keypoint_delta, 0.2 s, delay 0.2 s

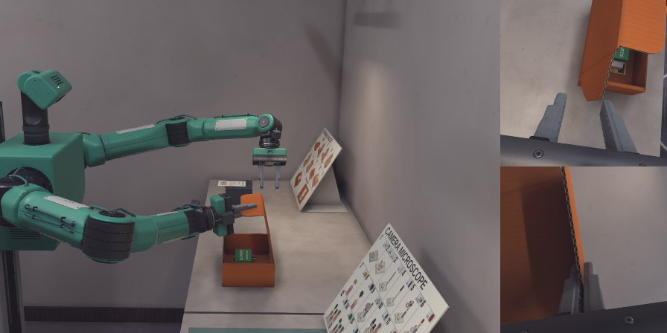R 17 546 1579, 89 -8 45, -9 -100 0, 2. L 75 538 1796, 1 83 -55, -100 -1 -3, 40. Base. Camera 757, 1 26 97, 100 -2 0

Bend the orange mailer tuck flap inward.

R502510499504520500492455499 L500500500500500500500500500 B500500500
